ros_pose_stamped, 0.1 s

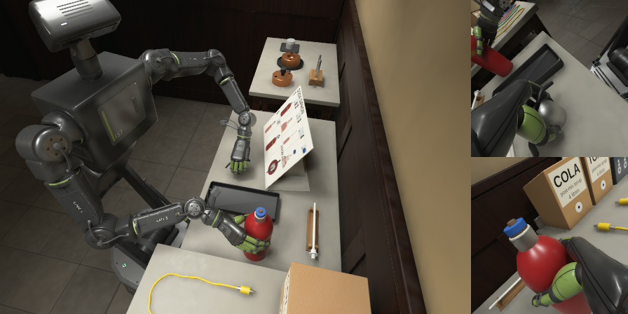R 579 -23 143, 64 64 -42, 71 -71 1, 89, tips 15 -2 125, 20 105 123, 4 99 127, -13 101 122, -28 105 101. L 352 288 27, -1 0 -100, -16 99 0, 41, tips 15 -20 124, 21 -76 125, 4 -76 125, -12 -66 121, -28 -71 109. Base. Camera 695 -473 966, -29 63 -72, 91 42 1
right_pose: {position: {x: 0.5787, y: -0.0233, z: 0.1428}, orientation: {x: -0.776, y: -0.325, z: -0.500, w: 0.203}}
right_gripper: {position: 0.0895}
right_thumb: {thumb_x: 0.0146, thumb_y: -0.0024, thumb_z: 0.1253}
right_index: {index_x: 0.0202, index_y: 0.1048, index_z: 0.1228}
right_middle: {middle_x: 0.0040, middle_y: 0.0995, middle_z: 0.1265}
right_ring: {ring_x: -0.0131, ring_y: 0.1013, ring_z: 0.1225}
right_little: {little_x: -0.0281, little_y: 0.1053, little_z: 0.1011}
left_pose: {position: {x: 0.3517, y: 0.2878, z: 0.0266}, orientation: {x: 0.080, y: -0.997, z: -0.001, w: 0.004}}
left_gripper: {position: 0.0413}
left_thumb: {thumb_x: 0.0145, thumb_y: -0.0195, thumb_z: 0.1243}
left_index: {index_x: 0.0210, index_y: -0.0758, index_z: 0.1253}
left_middle: {middle_x: 0.0042, middle_y: -0.0759, middle_z: 0.1252}
left_ring: {ring_x: -0.0121, ring_y: -0.0665, ring_z: 0.1206}
left_little: {little_x: -0.0277, little_y: -0.0713, little_z: 0.1091}
base: {forward: 0.0000, left: 0.0000, turn_left: 0.000}

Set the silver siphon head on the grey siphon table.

right_pose: {position: {x: 0.5793, y: -0.0232, z: 0.1421}, orientation: {x: -0.778, y: -0.323, z: -0.498, w: 0.206}}
right_gripper: {position: 0.0742}
right_thumb: {thumb_x: 0.0144, thumb_y: 0.0277, thumb_z: 0.1263}
right_index: {index_x: 0.0214, index_y: 0.0982, index_z: 0.1249}
right_middle: {middle_x: 0.0030, middle_y: 0.0787, middle_z: 0.1257}
right_ring: {ring_x: -0.0126, ring_y: 0.0905, ring_z: 0.1242}
right_little: {little_x: -0.0281, little_y: 0.1054, little_z: 0.1011}
left_pose: {position: {x: 0.3509, y: 0.2881, z: 0.0225}, orientation: {x: 0.080, y: -0.997, z: -0.001, w: 0.005}}
left_gripper: {position: 0.0277}
left_thumb: {thumb_x: 0.0145, thumb_y: -0.0185, thumb_z: 0.1243}
left_index: {index_x: 0.0210, index_y: -0.0748, index_z: 0.1253}
left_middle: {middle_x: 0.0042, middle_y: -0.0749, middle_z: 0.1252}
left_ring: {ring_x: -0.0121, ring_y: -0.0665, ring_z: 0.1216}
left_little: {little_x: -0.0276, little_y: -0.0715, little_z: 0.1091}
